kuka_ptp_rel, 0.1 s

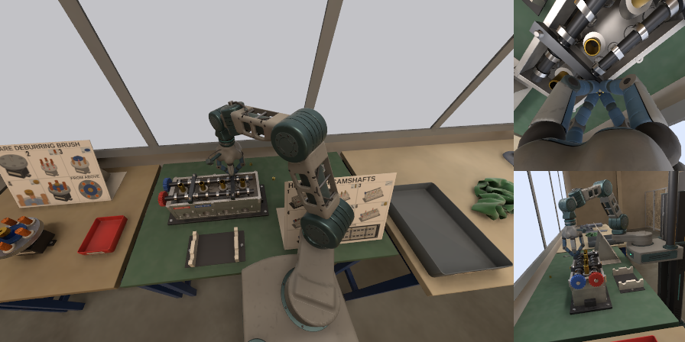R joints 23 -64 25 87 1 68 39, 530 214 173, 0 -1 -100, 100 4 0, 7, tips 0 -12 156, 13 0 155, 0 14 155, -13 0 156. Torso joints 574. Base. Head -6 49. Camera 18 156 743, 66 -7 -75, -10 -99 0

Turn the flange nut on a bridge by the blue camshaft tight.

PTP_REL {A1 0.74, A2 -0.85, A3 0.34, A4 -0.63, A5 -0.18, A6 0.27, A7 12.31}
GRIP(0.0)
